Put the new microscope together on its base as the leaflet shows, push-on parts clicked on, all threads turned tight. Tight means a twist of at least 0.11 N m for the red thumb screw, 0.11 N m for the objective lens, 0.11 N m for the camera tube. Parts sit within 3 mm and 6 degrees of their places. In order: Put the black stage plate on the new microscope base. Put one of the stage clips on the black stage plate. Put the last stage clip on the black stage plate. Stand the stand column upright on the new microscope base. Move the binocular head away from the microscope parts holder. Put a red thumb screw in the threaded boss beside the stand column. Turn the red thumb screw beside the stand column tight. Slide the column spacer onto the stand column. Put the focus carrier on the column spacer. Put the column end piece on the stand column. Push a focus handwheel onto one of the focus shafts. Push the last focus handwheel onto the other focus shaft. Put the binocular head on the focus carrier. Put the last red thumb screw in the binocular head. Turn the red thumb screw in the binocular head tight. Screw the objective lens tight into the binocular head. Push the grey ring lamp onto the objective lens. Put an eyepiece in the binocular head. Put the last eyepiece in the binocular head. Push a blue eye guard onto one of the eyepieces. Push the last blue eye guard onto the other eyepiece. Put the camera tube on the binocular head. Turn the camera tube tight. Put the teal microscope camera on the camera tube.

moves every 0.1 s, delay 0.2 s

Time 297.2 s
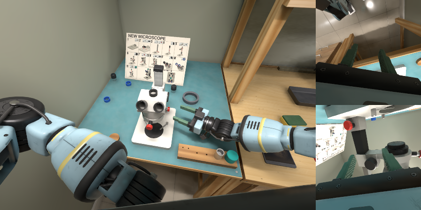C547 R522629365416509554447509416065e610577291 L491630273500599510426493566052e422562300 E494547

B537491496
L501501505 B548489495
B552488494
B550488494
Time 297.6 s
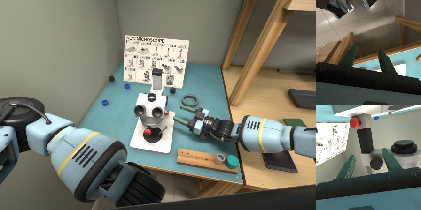C547 R522628366416509554447510416065e610577294 L491630273500599511425493566052e423562304 E494547

B541490496
B528494497
B512498499
L499499496500500500500
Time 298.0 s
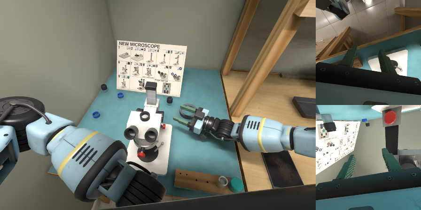C548 R522629365416509553447509416065e610577291 L491630272500600510426493566052e422562300 E494547

hold
hold
hold
hold
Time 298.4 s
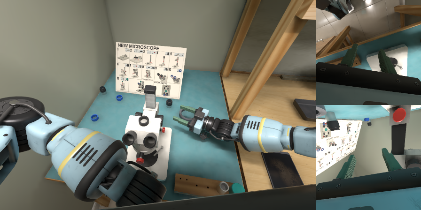C547 R522628366416509553447510416065e610577292 L491629273500600510426493566052e422562301 E494547

hold
hold
R502501501500500493477
R504502503499500487500
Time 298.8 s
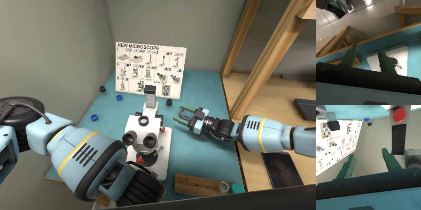C547 R522629365416509554447509416065e610577291 L491629273500600510426493566052e422562300 E494547

R506501504499500483500
R506503504499500482500
R506503505499500481500
R507504506499500480500
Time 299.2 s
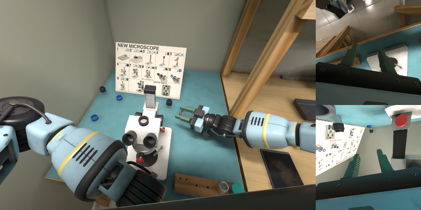C547 R524629367420529553450520416042e613571292 L491629273500600510426493566052e422562300 E494547

R508504506498501481500
R507504506498501482500
R507504505497501482500
R507505505497500483500
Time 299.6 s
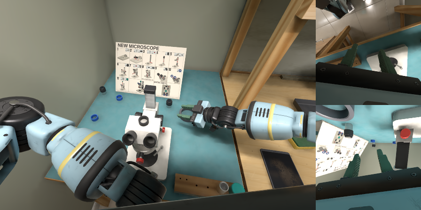C547 R527631369431549553456530415042e613565294 L491629273500600510426493566052e422562300 E494547

R508507505496498483500
R509508505495497482500
R510507504494495482500e478467520
R511508503494493484500e482479514
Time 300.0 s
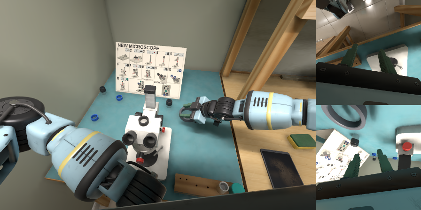C547 R531633371446568550466536413042e607554301 L491629273500600510426493566052e422562300 E494547

R511508503494491485500e487494508
R511510501493490485500e489503506
R510509501492488486500e487504506
R509509500492488487500
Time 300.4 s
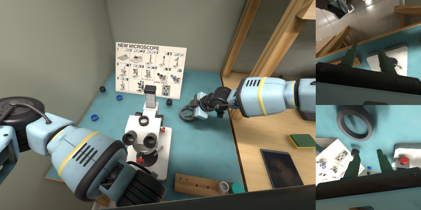C547 R536637373459583537485534407042e601549306 L491629273500600510426493566052e422562300 E494547

R509508501493488487500
R510510501493488487500
R510510501493488487500
R509510501493489487500
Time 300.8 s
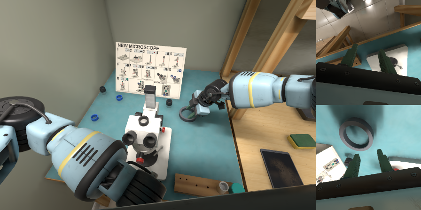C547 R541642373474595519511522403042e594552309 L491630273500600510426493566052e422562300 E494547

R509509502493490487500
R509509502493491487500
R507508501494492488500
R506506501495493491500
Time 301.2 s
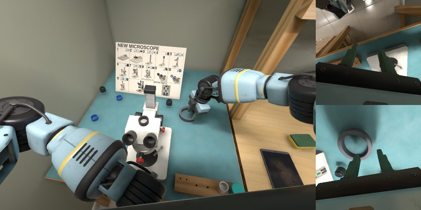C547 R544645374489599507527509404042e583555312 L491630273500600510426493566052e422562300 E494547

R504503500497496495500
hold
hold
hold
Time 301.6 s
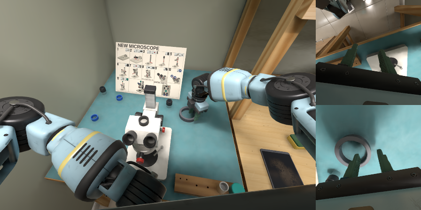C547 R546647374500600500535500406042e577557313 L491630273500600510426493566052e422562300 E494547

hold
hold
hold
R499500500
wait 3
R500507500
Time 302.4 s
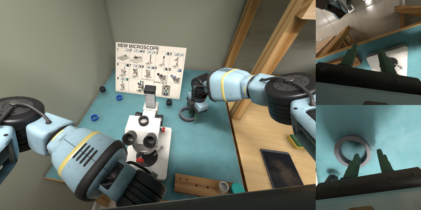C547 R546647374500600500535500406042e577557313 L491630273500600510426493566052e422562300 E494547

R501514500500500499500
R500517500
R500516500
R500515500
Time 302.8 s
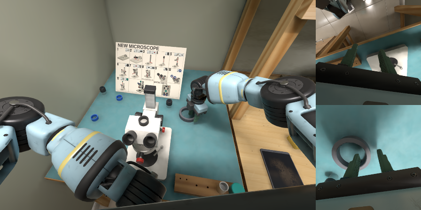C547 R546652374501600500535499406042e574560313 L491630273500600510425493566052e422562300 E494547

R500512500
R500507500
hold
hold
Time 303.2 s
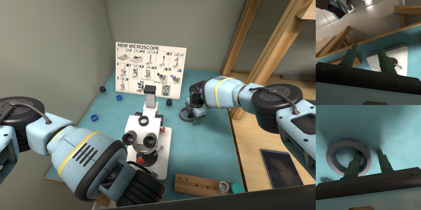C547 R546657374500600500535500406042e572565312 L491630273500600510426493566052e422562300 E494547

hold
R500500500500500500460 L500500500500500500540
R500500500500500500460 L500500500500500500540
R500500500500500500465 L500500500500500500540
L500500500500500500540
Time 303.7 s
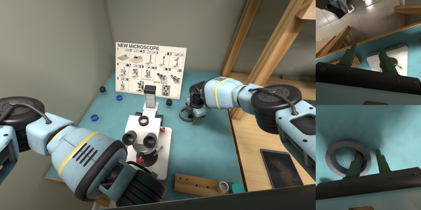C547 R546657374500600500535500406021e572565312 L491630273500600510426493566070e422562300 E494547

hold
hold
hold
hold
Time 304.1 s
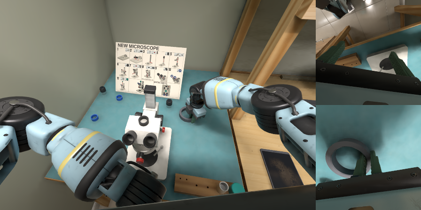C547 R546657374500600500535500406012e572565312 L491630273500600510426493566110e422562300 E494547

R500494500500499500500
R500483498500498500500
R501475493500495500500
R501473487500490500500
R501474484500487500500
